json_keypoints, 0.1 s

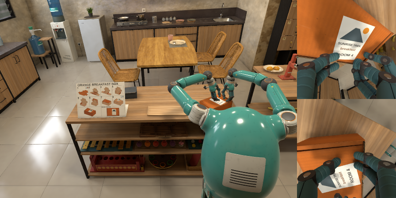R 599 19 896, -9 7 -99, -77 -63 3, 25, tips 0 -20 145, 12 22 146, -12 22 147. L 556 87 927, 10 -46 -88, 89 -34 28, 29, tips 0 23 145, 12 -22 146, -12 -22 147. Base. Camera -889 246 1813, 80 25 -54, 26 -96 -6
{"right": {"points": [609.9, 11.1, 1014.9, 616.4, 33.3, 895.0, 581.4, 4.6, 896.3], "thumb": [0.0, -20.2, 145.1], "index": [11.5, 22.3, 146.4], "middle": [-11.5, 22.3, 146.7]}, "left": {"points": [543.6, 142.4, 1033.0, 577.7, 79.0, 934.0, 534.2, 95.8, 920.2], "thumb": [0.0, 23.5, 145.5], "index": [11.5, -22.0, 146.4], "middle": [-11.5, -22.4, 146.7]}, "base": [0.0, 0.0, 0.000]}

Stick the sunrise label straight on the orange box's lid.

{"right": {"points": [621.8, 9.2, 1011.8, 628.9, 33.4, 891.6, 589.6, -0.6, 893.7], "thumb": [0.0, -26.7, 147.2], "index": [11.5, 22.2, 146.4], "middle": [-11.5, 22.5, 146.4]}, "left": {"points": [539.8, 138.7, 1030.8, 574.7, 75.9, 931.6, 532.4, 95.4, 916.5], "thumb": [0.0, 23.2, 145.9], "index": [11.5, -21.7, 146.3], "middle": [-11.5, -22.2, 146.7]}, "base": [0.2, -0.1, -0.001]}
